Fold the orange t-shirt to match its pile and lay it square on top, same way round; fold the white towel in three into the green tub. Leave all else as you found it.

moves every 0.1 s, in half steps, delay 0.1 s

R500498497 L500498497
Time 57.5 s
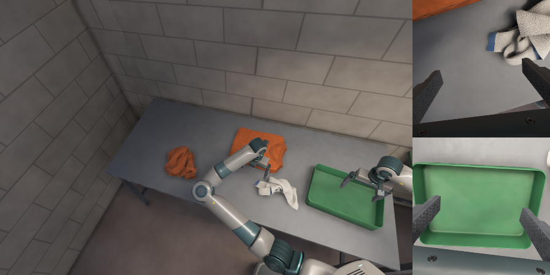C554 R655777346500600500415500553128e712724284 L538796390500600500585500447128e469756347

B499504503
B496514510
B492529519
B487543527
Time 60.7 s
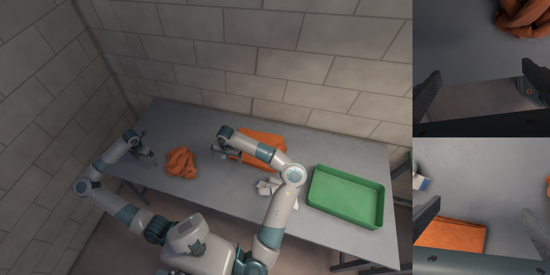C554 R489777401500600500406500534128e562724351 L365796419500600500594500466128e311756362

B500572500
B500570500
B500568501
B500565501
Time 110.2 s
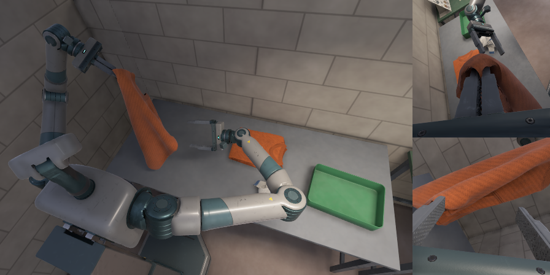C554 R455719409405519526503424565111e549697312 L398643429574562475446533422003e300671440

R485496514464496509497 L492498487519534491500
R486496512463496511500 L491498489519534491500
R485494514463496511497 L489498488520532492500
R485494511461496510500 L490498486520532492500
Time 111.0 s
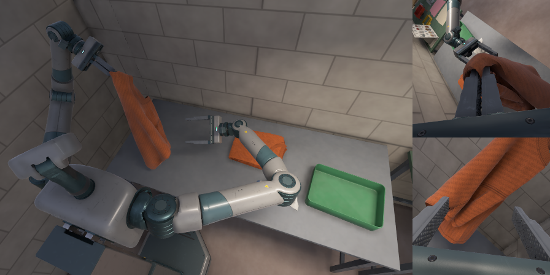C554 R451718414403517515506455589099e547696324 L396644426569562463428551453003e307674442

R486494512464496509497 L491498489520534492500e515496503
R485494511463496511500 L491498489520532492500e509490501
R484494513463496511497 L489498488520532492500e509490501
R485492511461496510500 L489498488520532492500e509492501
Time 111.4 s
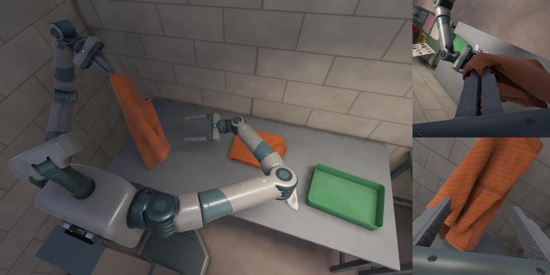C554 R449718416402515511506471595093e545696330 L395644425565564458424557469003e308673442

R485492514463496508500 L489498488519532491500e509488501
R488494511465496507500 L491498489517530493500e507486500
R488494511471498507497e487496535 L492500490515526493500e501486498
R490496508477498506500e489496529 L493498493512522494500e503488500
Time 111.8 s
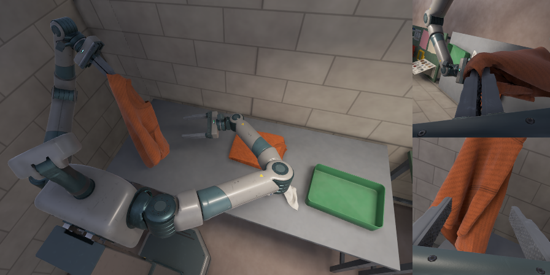C554 R447717418401512506505490599090e544695335 L394644423560565454423562487003e309670442

R492494504482498505500 L495498494511516495500
hold
R496498499 L496498495
hold
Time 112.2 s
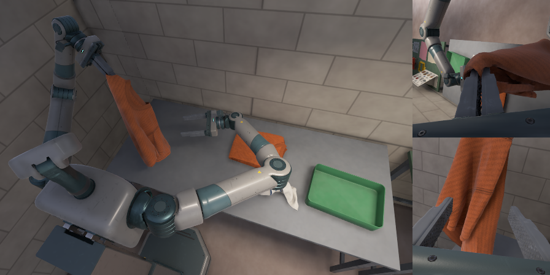C554 R446717419401510504504500600090e543694337 L393644423558566453424564497003e309669442

hold
hold
hold
hold
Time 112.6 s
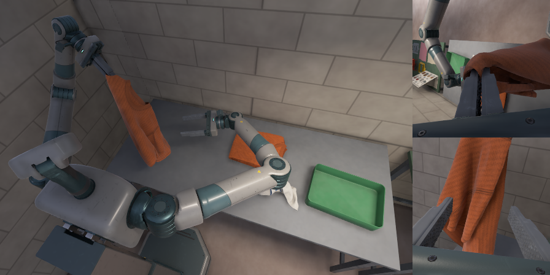C554 R446717419401510504504500600090e543694338 L393644423558567453424564498003e309669442

hold
hold
hold
hold
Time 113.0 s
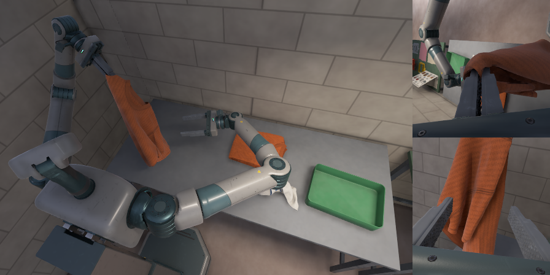C554 R446717419401510504504500600090e543694338 L393644423558567453424564498003e309669442

hold
hold
hold
hold
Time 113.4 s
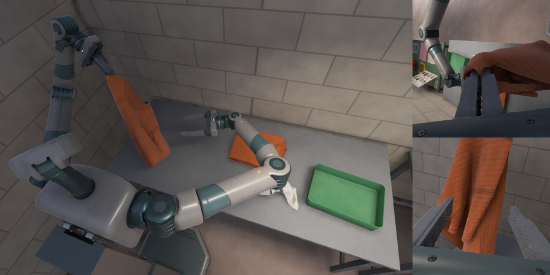C554 R446717419401510504504500600090e543694338 L393644423558567453424564498003e309669442

L498498496
hold
L496498495
hold
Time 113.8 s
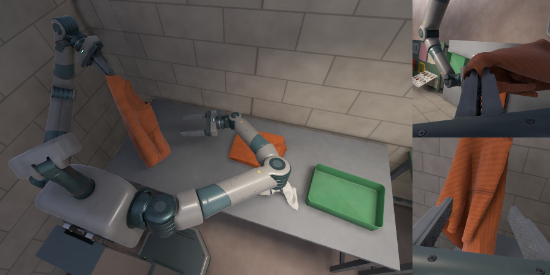C554 R446717419401510504504500600090e543694338 L393644423558567453424564498003e309669442

hold
hold
hold
hold
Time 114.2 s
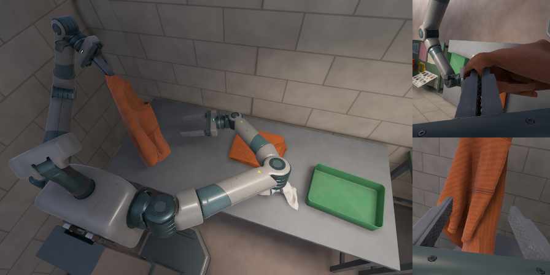C554 R446717419401510504504500600090e543694338 L393644423558567453424564498003e309669442

hold
hold
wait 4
R498498499500500500497
R496498502500496500497
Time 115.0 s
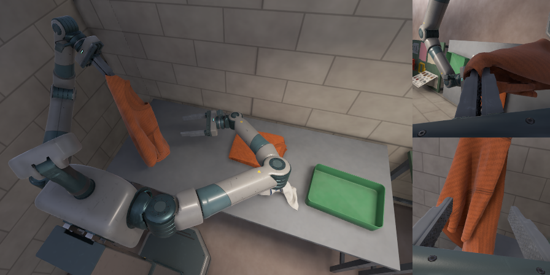C554 R446717419401510504504500600087e543694338 L393644423558567453424564498003e309669442

R494498508500492500496
R489496516500484500500
R482496526500476500494 L498498499
R471496534500468500500
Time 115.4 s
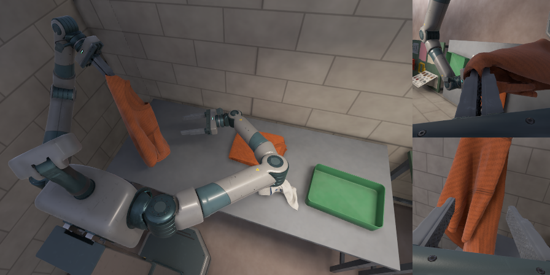C554 R445717421400510497497500600077e540695343 L393644422558567453423564498003e309669442

R462496540500462500493
R454496538501458498500
R446496535501456498493
R439496531501456498500e388500632
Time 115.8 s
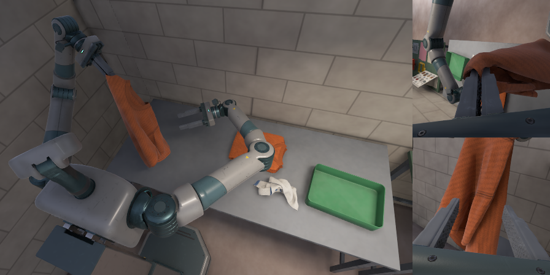C554 R440716428403510477477500597063e529695362 L393644423558567453423564497003e309669442

R434498527500456500495e376496631
R432498523500460500500e374498620
R435498520500464500500
R445496515500472500500
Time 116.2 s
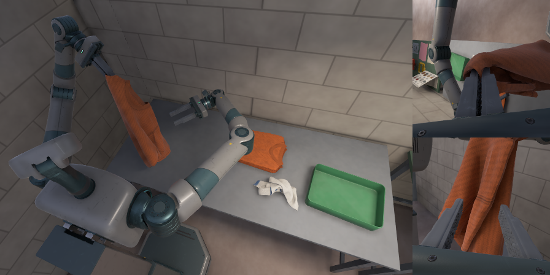C554 R429716433412510454454500589058e511695380 L393644423558567453424564498003e309669442

R457498509500478500500
R473498503
hold
hold
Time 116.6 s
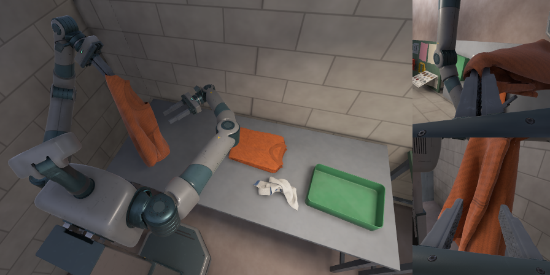C554 R424716434415510448448500585058e501695386 L393644423558567453424564497003e309669442

hold
hold
hold
hold
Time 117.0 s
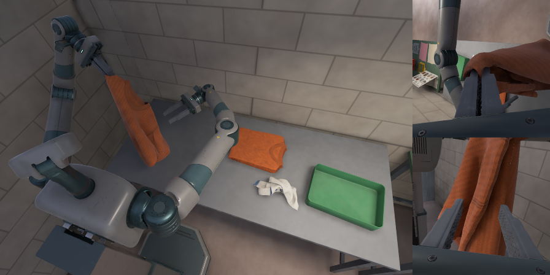C554 R424716434415510448447500585058e501695387 L393644423558567453424564497003e309669442

hold
R502498497
R503498495
hold
hold
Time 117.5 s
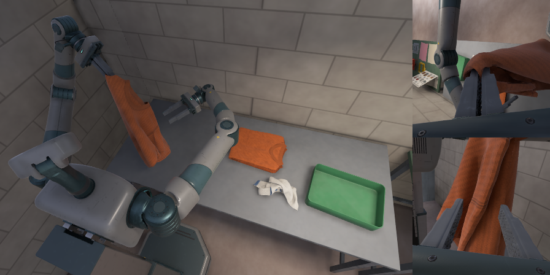C554 R424716434415510448448500585058e501695387 L393644423558567453424564497003e309669442

hold
hold
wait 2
L501498496501504498500
L500498497502506497500
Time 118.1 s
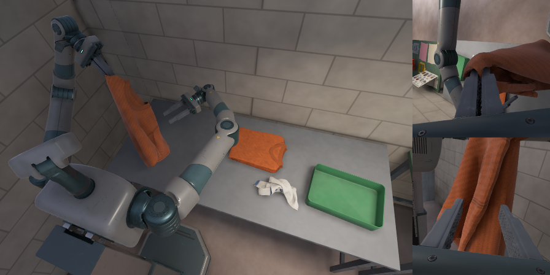C554 R424716434415510448448500585058e501695387 L393644423558567452424565498003e309669442

L500498497503510495500e506502502
L498496499506512492500e500498500
L498496499509516491500e494492498
L498496499511520488500
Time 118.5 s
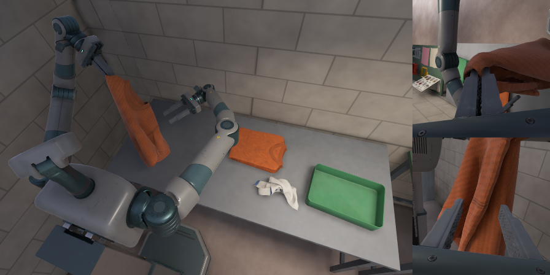C554 R425716434415510448448500585058e501695387 L393644423557566451426567504003e309669442

L500498500511522488500
L500498500512522486500
L500498500512522486500e517506504
L499498502512522486500e504498501
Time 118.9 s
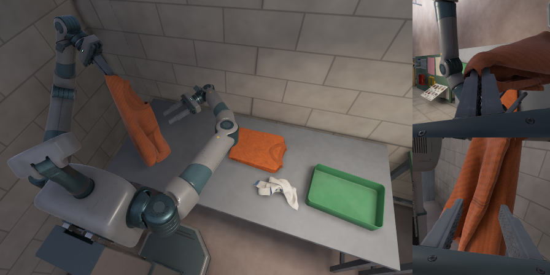C554 R424716434415510448448500585058e501695387 L392644424555565448432572517003e310670442

L498498499512524486500e498490499
L497498500512524486500
L497496500512522486500
L497498500512522486500
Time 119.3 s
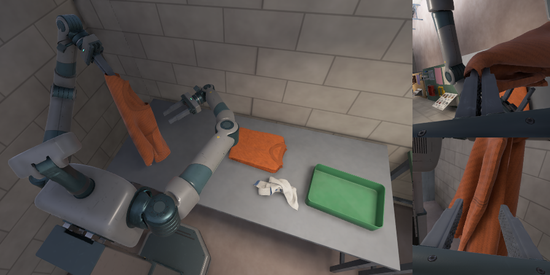C554 R424716434415510448448500585058e501695387 L392644424554565446439574528003e310669442

L500498500511522488500e509494501
L500498500511524488500e501492498
L499496502511524488500
L497496500512522486500
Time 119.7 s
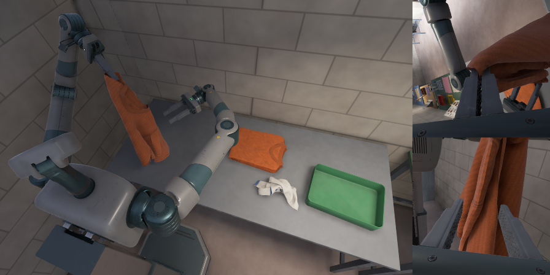C554 R425716434415510448448500585058e501695387 L392644425551564443448576539003e310668442

L497496500512522486500
L498498499512522486500e509496501
L499498502512522486500e503488500
L497498500514524488500
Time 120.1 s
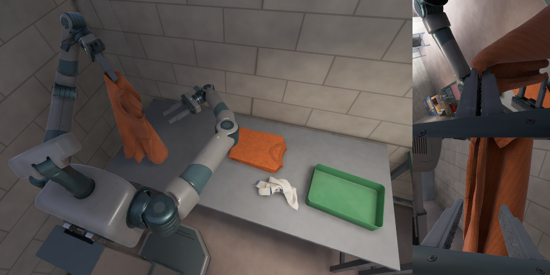C554 R425716434415510448448500585058e501695387 L391644426549564441460576551003e311667442

L497498500514522488500
L497498500512522486500
L499498502511522488500
L499498502511524488500
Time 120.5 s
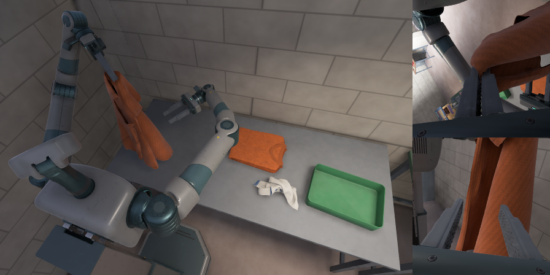C554 R424716434415510448448500585058e501695387 L391644427547565440471575559003e313666442

L500498500511522488500
L498498499510520490500
R501498496 L498498499509514491500e513500502
L500498497506512495500
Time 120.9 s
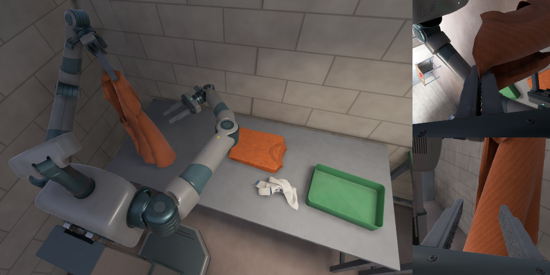C554 R425716434415510448448500585058e501695387 L391644427544565438482574565003e316667443

L500498497
hold
hold
L501498496501500498500
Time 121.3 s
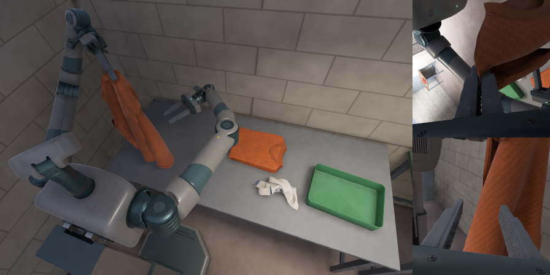C554 R425716434415510448448500585058e501695387 L390644427543566438484573567003e317666443

hold
hold
hold
hold
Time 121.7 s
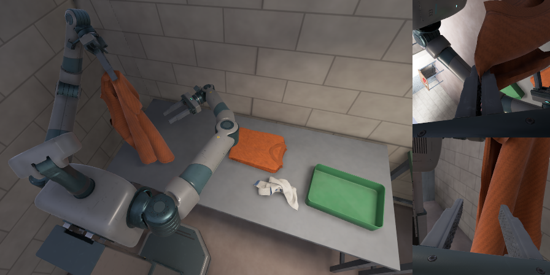C554 R424716434415510448448500585058e501695387 L390644427543566438485573567003e316667443

hold
hold
hold
hold
